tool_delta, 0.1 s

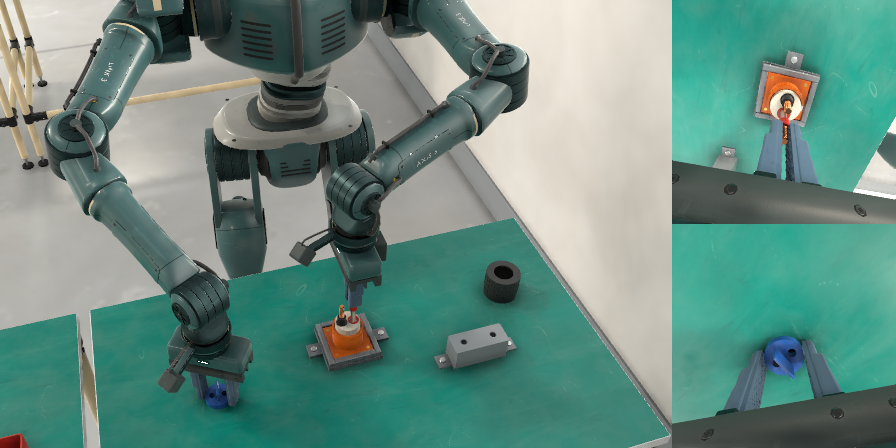R -186 943 656, 0 100 -1, -97 0 25, 39. L 21 844 762, 0 100 1, -29 -1 96, 6. Base. Camera 958, 0 67 74, 100 1 0

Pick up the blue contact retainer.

R500500500500500500491 L500500505500500500494 B500500500
